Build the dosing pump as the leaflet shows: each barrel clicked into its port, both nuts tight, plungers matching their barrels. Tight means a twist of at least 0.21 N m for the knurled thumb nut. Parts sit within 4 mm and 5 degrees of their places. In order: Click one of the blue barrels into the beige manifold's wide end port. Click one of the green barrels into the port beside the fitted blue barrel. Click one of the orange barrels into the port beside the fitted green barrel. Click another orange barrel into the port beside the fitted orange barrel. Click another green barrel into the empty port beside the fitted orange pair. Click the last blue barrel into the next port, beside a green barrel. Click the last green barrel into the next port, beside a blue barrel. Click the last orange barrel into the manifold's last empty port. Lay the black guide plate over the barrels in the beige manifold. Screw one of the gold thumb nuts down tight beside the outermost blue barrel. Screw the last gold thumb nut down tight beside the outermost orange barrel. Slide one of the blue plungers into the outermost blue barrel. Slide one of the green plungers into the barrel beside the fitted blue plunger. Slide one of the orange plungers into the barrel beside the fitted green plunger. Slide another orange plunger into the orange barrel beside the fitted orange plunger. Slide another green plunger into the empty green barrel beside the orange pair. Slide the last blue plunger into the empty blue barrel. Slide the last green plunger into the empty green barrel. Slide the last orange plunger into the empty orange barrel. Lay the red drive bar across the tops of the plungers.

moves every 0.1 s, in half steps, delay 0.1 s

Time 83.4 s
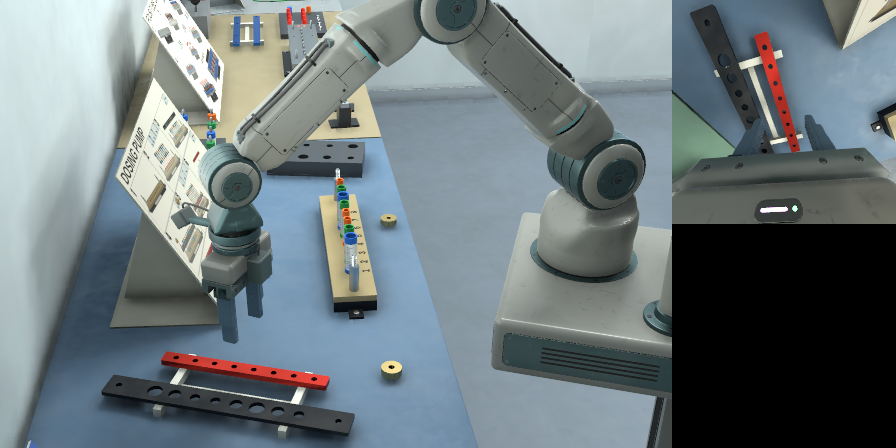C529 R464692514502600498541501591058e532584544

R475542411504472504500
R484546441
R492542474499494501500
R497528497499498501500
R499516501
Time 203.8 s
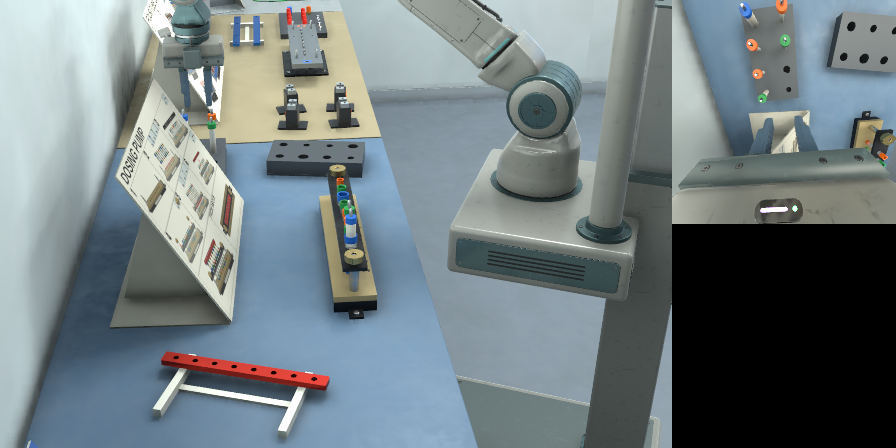C529 R430668673501600500600499507030e517596659

R440558567501498501500
R456566547
R477560522
R494542505
R500524500
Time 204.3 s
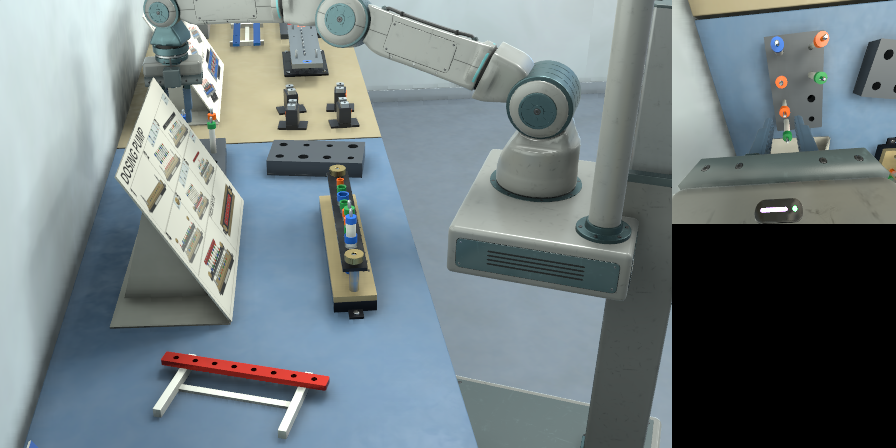C529 R419682686500600500600500507030e503625662

R499510501
hold
hold
hold
hold
R503516500
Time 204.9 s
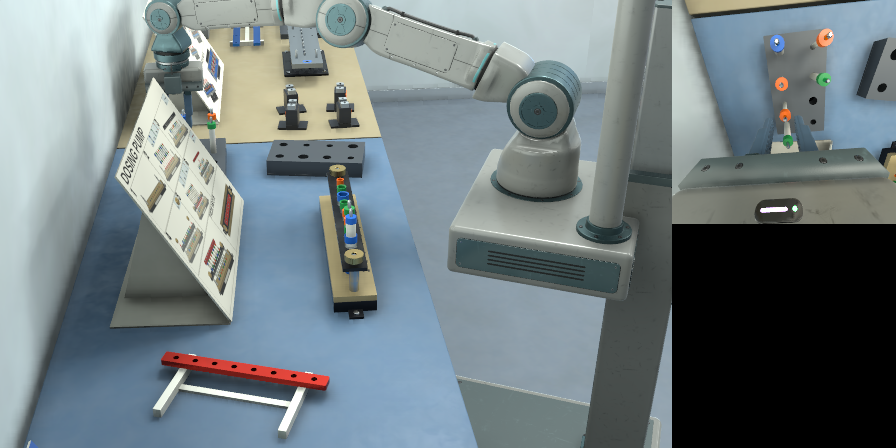C529 R419684686500600500600500507030e504625663

R504532502
R503540503
R501538501
R500526500
R500514500
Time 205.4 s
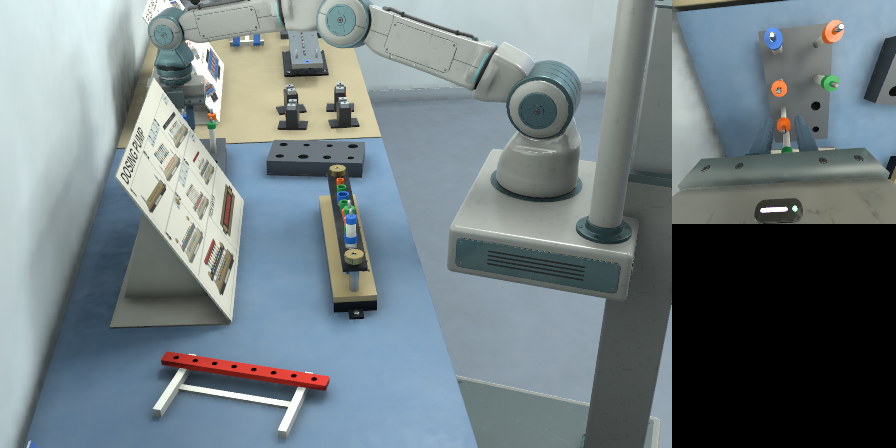C529 R419693686500600500600500507030e504625664

hold
hold
hold
R500500500500500500470
hold
hold
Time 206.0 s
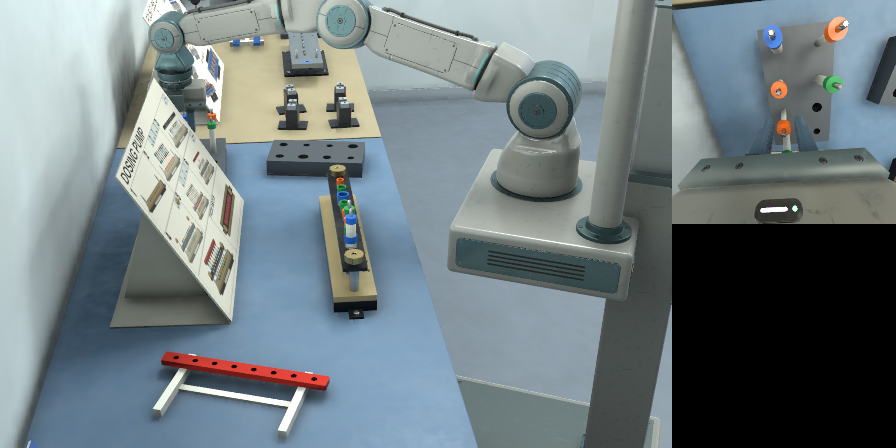C529 R419694686500600500600500507022e504626664

hold
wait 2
R500480500
R500456500
R501422499
R506402492
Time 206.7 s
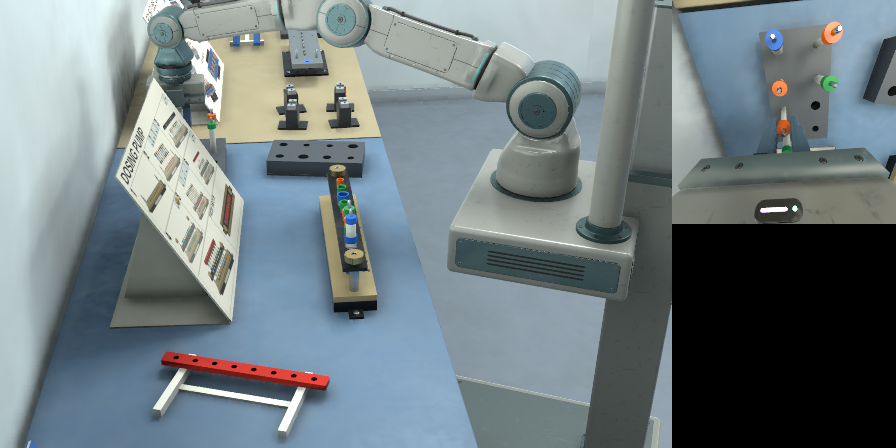C529 R419690686500600500600500507017e504625664

R521400478
R537416460
R554446444499502499500
R567478431
R576492423
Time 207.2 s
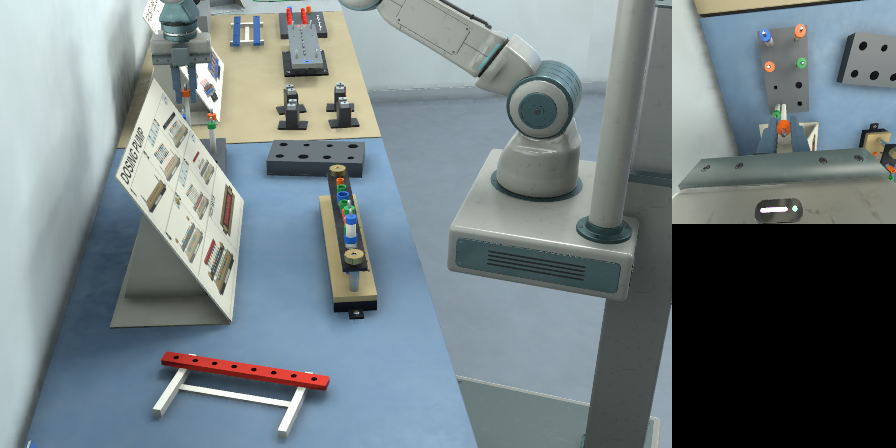C529 R426668678500600500600500507017e512604661

R579492418
R578492416
R578494416497500500500
R579494415
R578492416
